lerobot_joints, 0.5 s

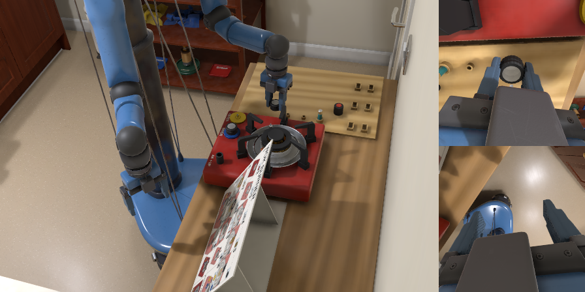R joints 40 11 103 0 -111 -20, 403 -487 146, 4 -3 -100, -34 -94 2, 94. L joints -17 3 101 4 -102 -66, 444 92 82, 2 -7 -100, -99 -12 -1, 36. Torso joints 838. Base. Camera 1166 -1031 1259, -46 52 -71, 80 60 -8
{"right_j1.pos": 40.0, "right_j2.pos": 10.9, "right_j3.pos": 103.3, "right_j4.pos": -0.1, "right_j5.pos": -111.3, "right_j6.pos": -20.3, "right_grip.pos": 100, "left_j1.pos": -16.7, "left_j2.pos": 3.5, "left_j3.pos": 101.0, "left_j4.pos": 3.7, "left_j5.pos": -102.3, "left_j6.pos": -65.9, "left_grip.pos": 39, "t1.pos": 837.6, "forward.pos": 0.0, "left.pos": 0.0, "turn_left.pos": 0.0}

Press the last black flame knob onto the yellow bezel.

{"right_j1.pos": 40.0, "right_j2.pos": 10.9, "right_j3.pos": 103.3, "right_j4.pos": -0.1, "right_j5.pos": -111.3, "right_j6.pos": -20.2, "right_grip.pos": 100, "left_j1.pos": -35.2, "left_j2.pos": 1.9, "left_j3.pos": 111.4, "left_j4.pos": 0.6, "left_j5.pos": -109.4, "left_j6.pos": -12.1, "left_grip.pos": 28, "t1.pos": 837.6, "forward.pos": -0.1, "left.pos": 0.1, "turn_left.pos": 0.0}
